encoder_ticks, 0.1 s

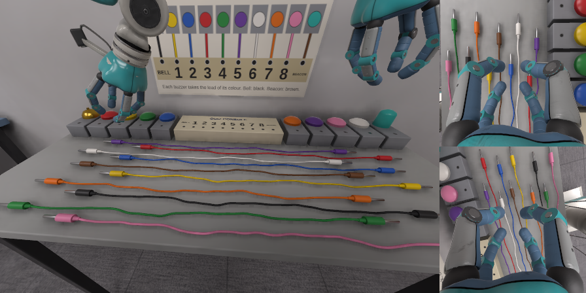R joints 97 55 -88 104 98 -100 -51, 438 -262 232, -7 -37 -92, -46 84 -30, 33, tips 0 -24 123, 22 0 123, 0 22 123, -22 0 123. L joints 98 35 -107 85 89 -91 -73, 503 238 139, 3 56 -83, 75 53 39, 33, tips 0 23 123, 23 0 123, 0 -23 123, -23 0 123. Torso joints 428. Base. Head 0 35. Camera 165 0 277, 82 0 -57, 0 -100 0
3157,2679,1041,3226,3158,910,1470,33,0,-24,123,22,0,123,0,22,123,-22,0,123,3165,2446,833,3011,3061,1017,1220,33,0,23,123,23,0,123,0,-23,123,-23,0,123,428,0,0,2048,2049,2446

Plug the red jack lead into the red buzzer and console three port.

3126,2700,1016,3218,3104,918,1400,34,0,-25,123,24,0,123,0,24,123,-24,0,123,3158,2439,832,2995,3056,1021,1213,33,0,24,124,24,0,123,0,-24,123,-24,0,123,428,0,0,2048,2049,2445
